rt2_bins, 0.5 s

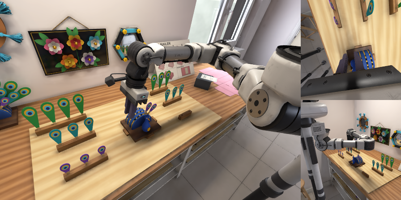R 584 169 166, 1 17 -99, 100 -1 1, 20. Base. Camera 235 368 527, 61 -52 -59, -60 -80 8

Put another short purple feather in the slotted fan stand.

0 108 210 94 101 129 128 208 128 128 128
